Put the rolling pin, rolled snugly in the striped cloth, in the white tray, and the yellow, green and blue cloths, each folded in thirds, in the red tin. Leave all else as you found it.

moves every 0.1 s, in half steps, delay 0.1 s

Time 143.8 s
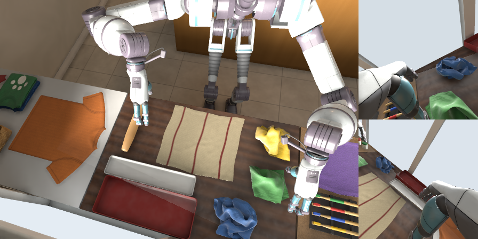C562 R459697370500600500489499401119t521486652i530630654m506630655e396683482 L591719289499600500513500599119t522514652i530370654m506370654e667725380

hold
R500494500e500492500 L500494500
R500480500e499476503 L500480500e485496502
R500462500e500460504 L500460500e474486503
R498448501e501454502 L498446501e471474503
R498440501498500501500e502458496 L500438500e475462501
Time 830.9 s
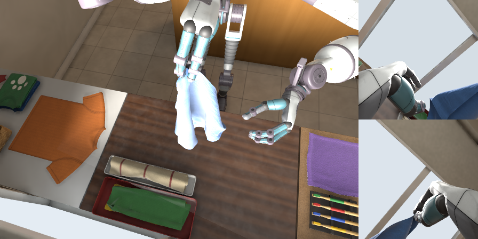C562 R505597332471581449478443421000t520550653i530562655m506561654e429608430 L550663329404521484483500599040t521472653i530412654m506412654e693666427

hold
hold
hold
hold
hold
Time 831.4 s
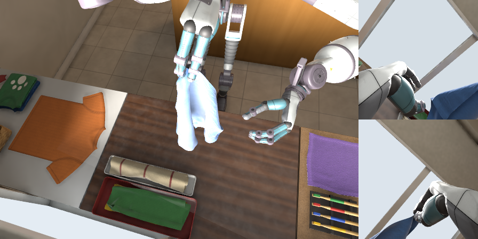C562 R505597332471581449478443421000t520550653i530562655m506561654e429608430 L550663329404521484483500599040t521472653i530412654m506412654e693666427

hold
hold
hold
hold
hold
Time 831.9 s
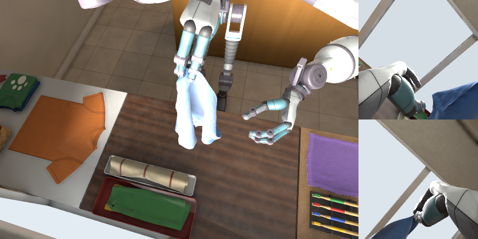C562 R505597332471581449478443421000t520550653i530562655m506561654e429608430 L550663329404521484483500599040t521472653i530412654m506412654e693666427

hold
hold
hold
hold
hold
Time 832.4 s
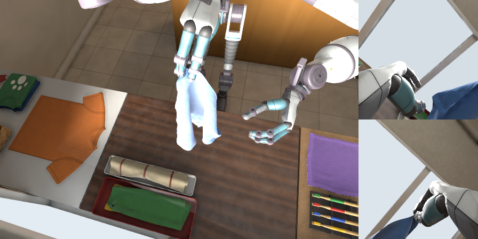C562 R505597332471581449478443421000t520550653i530562655m506561654e429608430 L550663329404521484483500599040t521472653i530412654m506412654e693666427

hold
hold
hold
hold
hold
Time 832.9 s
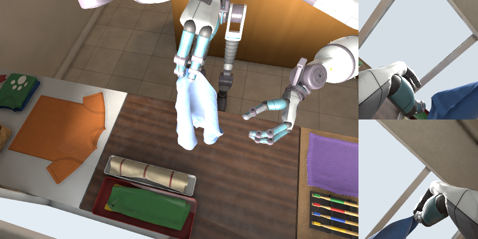C562 R505597332471581449478443421000t520550653i530562655m506561654e429608430 L550663329404521484483500599040t521472653i530412654m506412654e693666427

hold
hold
hold
hold
hold
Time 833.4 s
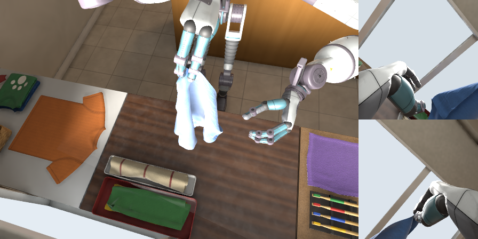C562 R505597332471581449478443421000t520550653i530562655m506561654e429608430 L550663329404521484483500599040t521472653i530412654m506412654e693666427

hold
hold
hold
hold
hold
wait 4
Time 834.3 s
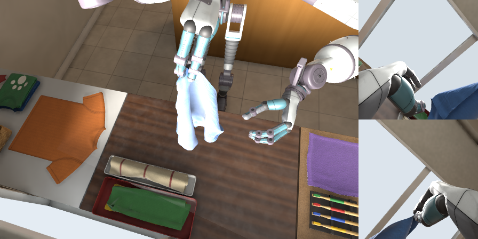C562 R505597332471581449478443421000t520550653i530562655m506561654e429608430 L550663329404521484483500599040t521472653i530412654m506412654e693666427

hold
hold
hold
hold
hold
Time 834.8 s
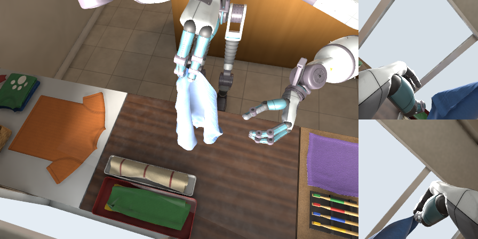C562 R505597332471581449478443421000t520550653i530562655m506561654e429608430 L550663329404521484483500599040t521472653i530412654m506412654e693666427

hold
hold
hold
hold
hold
